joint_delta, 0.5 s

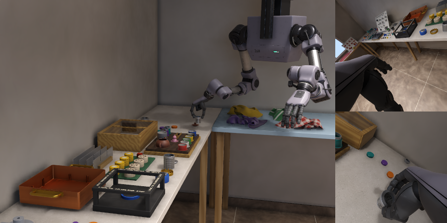R joints -32 0 121 -36 -80 77, 237 -370 94, -1 0 -100, 29 -96 0, 37, tips 15 20 124, 23 72 125, 5 72 125, -12 42 56, -28 39 52. L joints 25 25 92 25 -80 1, 593 425 246, 0 0 -100, -100 0 0, 96, tips 15 12 123, 26 -105 124, 5 -106 125, -16 -106 122, -40 -102 103. Torso joints 612. Base. Camera 2138 1174 628, -71 -67 -20, -69 72 0

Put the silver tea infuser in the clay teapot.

R676443426504522287485t501508499i500496499m500497499r500500500l500500500 L500500500501500500500 B500500500
